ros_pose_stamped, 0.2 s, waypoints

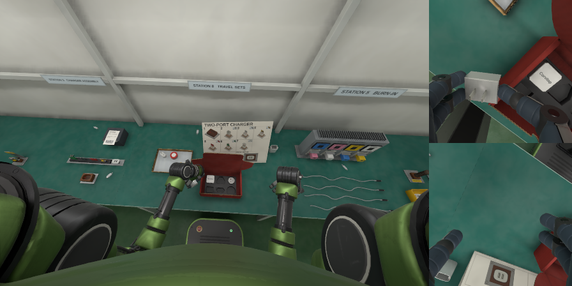R 359 -332 184, 0 0 -100, -57 82 0, 94, tips 0 -56 145, 12 55 147, -12 55 147. L 369 118 126, -4 6 -100, 58 -81 -7, 35, tips 0 4 142, 12 -48 147, -12 -48 147. Base. Camera 98 3 1014, 51 2 -86, 5 -100 0
right_pose: {position: {x: 0.3586, y: -0.3322, z: 0.1836}, orientation: {x: -0.298, y: 0.955, z: -0.001, w: 0.001}}
right_gripper: {position: 0.0935}
right_thumb: {thumb_x: 0.0000, thumb_y: -0.0557, thumb_z: 0.1452}
right_index: {index_x: 0.0115, index_y: 0.0552, index_z: 0.1469}
right_middle: {middle_x: -0.0115, middle_y: 0.0546, middle_z: 0.1468}
left_pose: {position: {x: 0.3689, y: 0.1179, z: 0.1260}, orientation: {x: -0.952, y: -0.303, z: 0.008, w: 0.036}}
left_gripper: {position: 0.0352}
left_thumb: {thumb_x: 0.0000, thumb_y: 0.0042, thumb_z: 0.1425}
left_index: {index_x: 0.0115, index_y: -0.0483, index_z: 0.1471}
left_middle: {middle_x: -0.0115, middle_y: -0.0479, middle_z: 0.1471}
base: {forward: 0.0000, left: 0.0000, turn_left: 0.000}

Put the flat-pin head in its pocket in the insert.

right_pose: {position: {x: 0.3590, y: -0.3322, z: 0.1834}, orientation: {x: -0.298, y: 0.955, z: 0.000, w: 0.001}}
right_gripper: {position: 0.0940}
right_thumb: {thumb_x: 0.0000, thumb_y: -0.0563, thumb_z: 0.1452}
right_index: {index_x: 0.0115, index_y: 0.0549, index_z: 0.1469}
right_middle: {middle_x: -0.0115, middle_y: 0.0551, middle_z: 0.1468}
left_pose: {position: {x: 0.3553, y: 0.0481, z: 0.1226}, orientation: {x: -0.996, y: -0.085, z: 0.005, w: 0.038}}
left_gripper: {position: 0.0206}
left_thumb: {thumb_x: 0.0000, thumb_y: -0.0040, thumb_z: 0.1384}
left_index: {index_x: 0.0115, index_y: -0.0393, index_z: 0.1471}
left_middle: {middle_x: -0.0115, middle_y: -0.0399, middle_z: 0.1471}
base: {forward: 0.0001, left: 0.0002, turn_left: 0.000}
